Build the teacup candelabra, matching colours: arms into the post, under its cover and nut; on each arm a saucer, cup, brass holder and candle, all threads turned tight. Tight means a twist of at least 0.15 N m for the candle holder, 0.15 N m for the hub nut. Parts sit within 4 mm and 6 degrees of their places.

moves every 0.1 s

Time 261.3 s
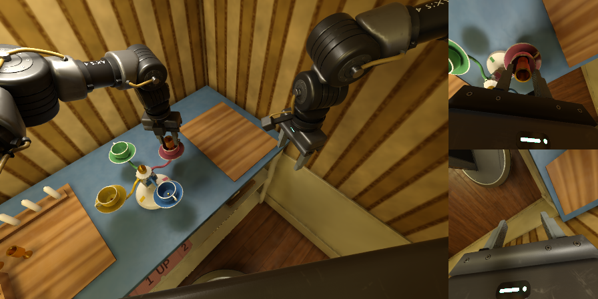C553 R543615329500600500462500592070e599521329 L451643364500600500600500502040e416551319

L500500500500444500500e501500501
L500500500500443500500e501500500
L500500499500443500500e500500500
L500499499500444500500e500499500
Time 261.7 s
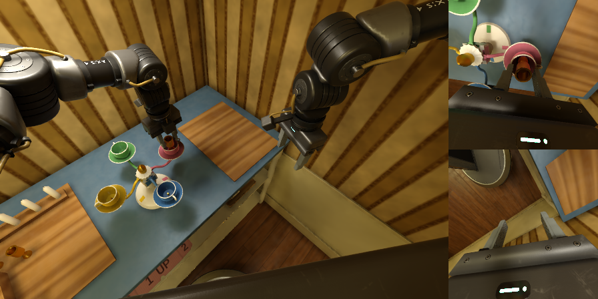C553 R543614329500600500462500592070e599521328 L451643364500600500566500575040e416551319

L500500500500444499500e500499501
L500500500500443499500e500500501
L499500500500444500500e500499499
L500501500499444500500e502501500
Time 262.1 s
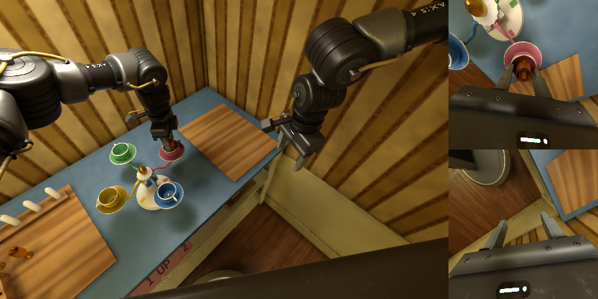C553 R543616329500600500462500592070e598522329 L451644364500600500489500599040e416552319

L501500500499444500500e500501500
Re500499500 L500498500500443500500e500499500
L500499499500443500500e500499501
L500499500500443500500e501499500
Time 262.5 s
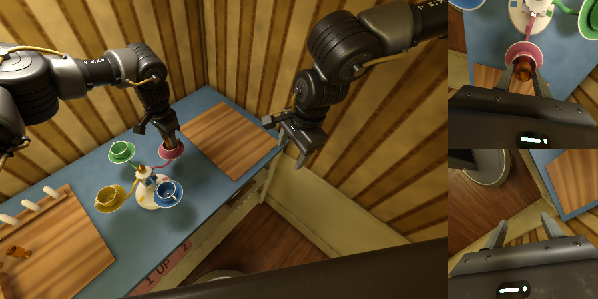C553 R543615329500600500462500592070e598521329 L451643364500600500419500559040e416551319

L499503499500444500500e500501501
L500500500500443500500
L500499500500455500500
L500500499500477500500
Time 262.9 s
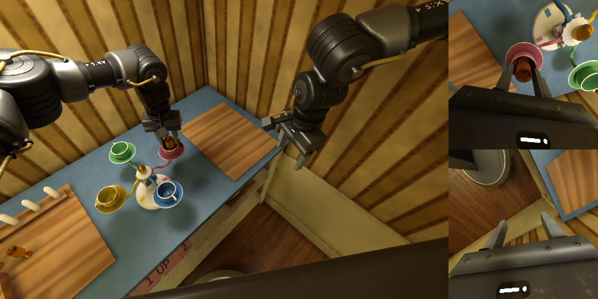C553 R543615329500600500462500592070e598521329 L451643364500600500401500487040e416553319

hold
hold
L500500500500501500460
hold
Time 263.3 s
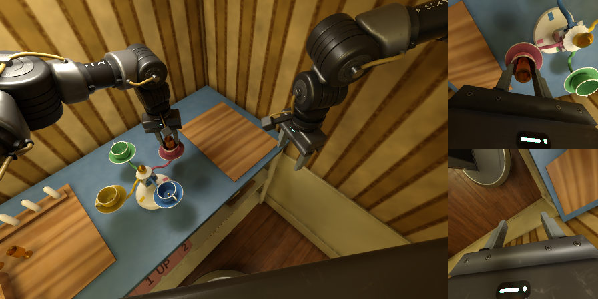C553 R543615329500600500462500592070e599521329 L451643364500600500402500482035e416553319

hold
hold
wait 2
L500500500500512500500e501495500
L500500500500534500500
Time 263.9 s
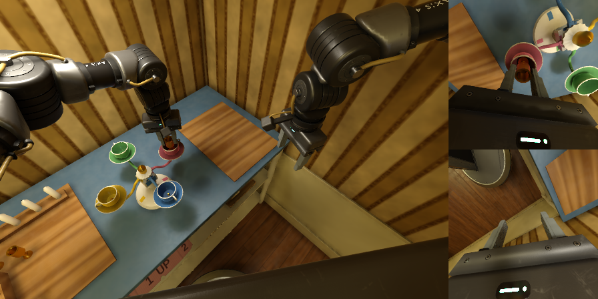C553 R543615329500600500462500592070e599521329 L451643364500600500401500488030e416552319

L500500500500550500500
L500500500500556500500e505484501
L500500500500557500500
L500499500500556501500
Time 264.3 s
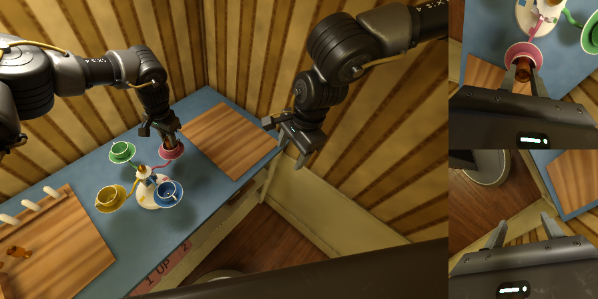C553 R543614329500600500462500592070e599521329 L451643364501600500421501561030e417546320

L500500500501557501500
L500500500501557500500
L500500500501558500500e504493500
L500500500500558501500e502496500
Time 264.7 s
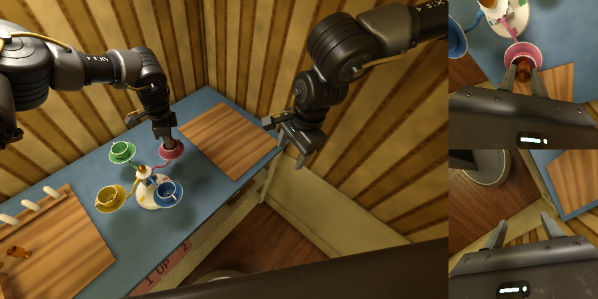C553 R543615329500600500462500592070e599521329 L451643364501600500493500600030e419542320

L500500500501556501500e500501500
L500500500501557500500e498501500
L500500500500557500500e498498500
L500500500500557500500e499499500
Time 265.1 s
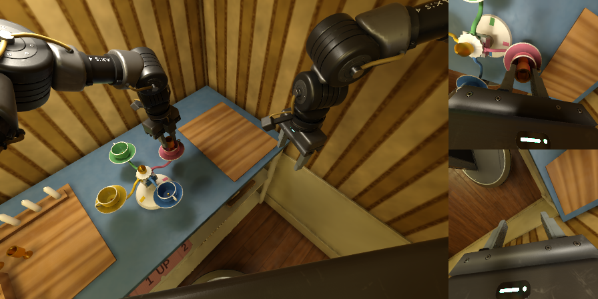C553 R543615329500600500462500592070e599521329 L451643364500600499568501573030e420542320

L500500500501557500500e498500500
L500500500501557499500e498500499
L500501500500557500500e499500500
L500500499500557500500e499501500
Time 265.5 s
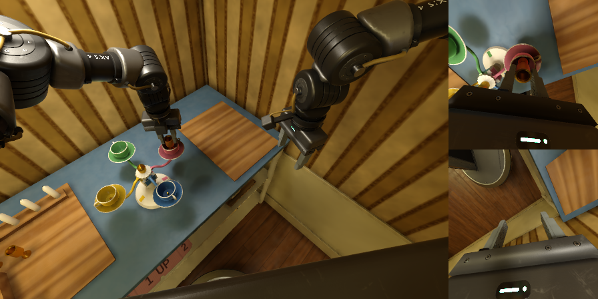C553 R543614329500600500462500592070e599520328 L451642364500600500600500499030e420541320

L499500499500557500500e497499500
L499500500500556500500e500499500
L499500499500557500500e501499500
L499500499500557500500e500500500
